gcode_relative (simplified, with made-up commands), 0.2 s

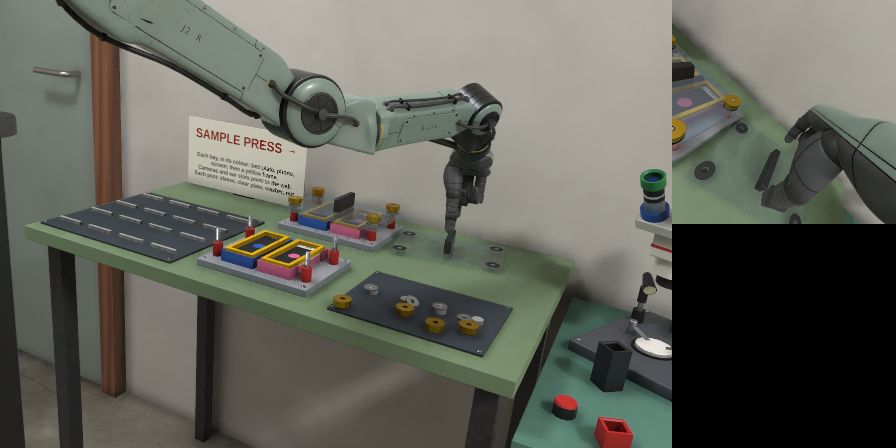R 743 -416 73, 0 0 -100, 100 1 0, 59, tips 19 3 149, 20 109 150, 8 52 90, -13 48 80. Camera -491 -542 431, 91 27 -31, 31 -95 8

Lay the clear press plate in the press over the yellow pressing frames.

G91 G1 X0.5 Y-0.2 Z-0.7 A0.0 B0.0 C0.0 S58.4
